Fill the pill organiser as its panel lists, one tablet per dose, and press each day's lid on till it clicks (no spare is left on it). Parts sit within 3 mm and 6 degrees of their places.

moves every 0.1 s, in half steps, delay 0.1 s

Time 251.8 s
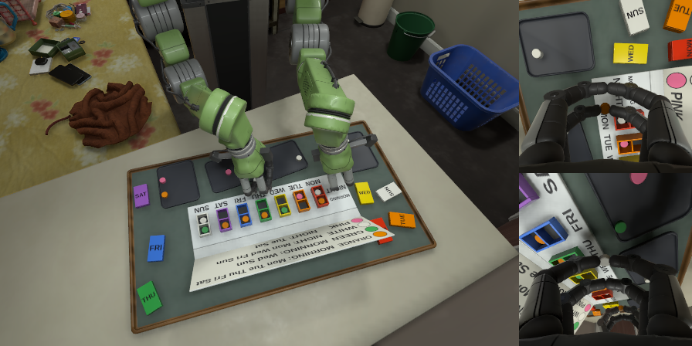C561 R503654324531595495518499598010t518486631i518513631m482507630r482494630e453629390 L549654330532595505514501401000t518508631i518496631m482487631r482513631e532611402

R468504432497524497500 L430504437499482497500
R475508448497518497500 L445508449499486497500i500503498
R482512463499514497500 L461512462498490499500
R490514481 L478516479497494501500
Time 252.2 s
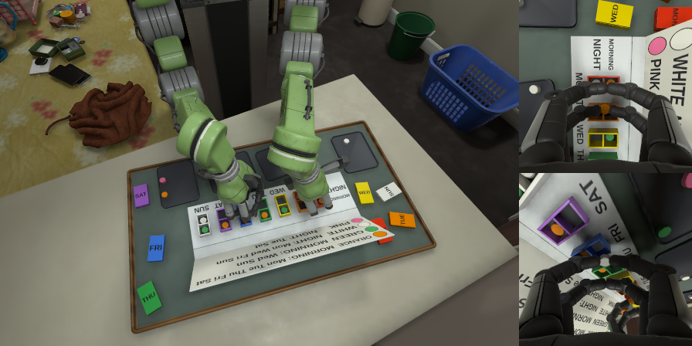C561 R497656311533594490532499595010t518486631i518513631m482507630r482494630e452629384 L536656318534594510526501403000t518508631i518496631m482487631r482513631e526606388

R498514495 L492516493t500498499
L498510499
R501500503498502499500 L501502503t500499499
L501500503500500500500i500502498
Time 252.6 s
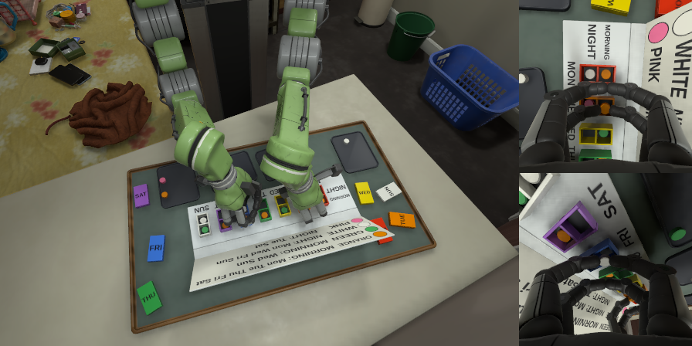C561 R496658310533594489533499594010t518486631i518513631m482507630r482494630e451629384 L535658317533594509527500404000t518508631i518496631m482487631r482513631e525607387

hold
L501498503
hold
hold
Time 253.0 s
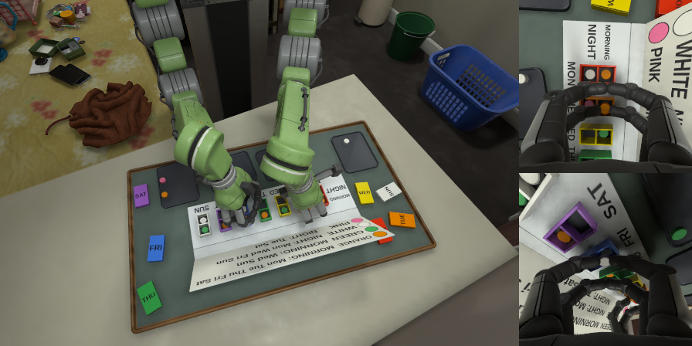C561 R496658310533594489533499594010t518486631i518513631m482507630r482494630e451629384 L535658317533594510527500404000t518508631i518495630m482487631r482513631e525607387

hold
hold
R501498503
L501498503
R501498503
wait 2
R499500504t500501499i500498499m500499499r500501499 L499500502t500500499i500501499m500502499r500498499
R498502506t500499500i500499500m500499500r500501500 L499502502t500505500i500494500m500499499r500501499
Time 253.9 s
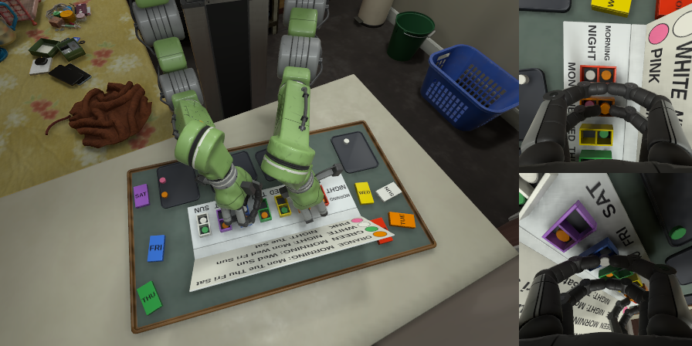C561 R497658311533594489533499594010t518486631i518513631m482507630r482494630e451630385 L535658317533594510527500404000t518509630i518495630m482487631r482513631e525607387

Ri500501500m500501500r500499500 Lt500511501i500486501m500495500r500506500
Rt500498500i500502500m500502500r500498500 Lt500512501i500484501m500493500r500507500
R499498502t500498500i500503500m500503500r500497500 Lt500508500i500488500
R499496502t500497500i500504500m500503500r500497500 L500496504
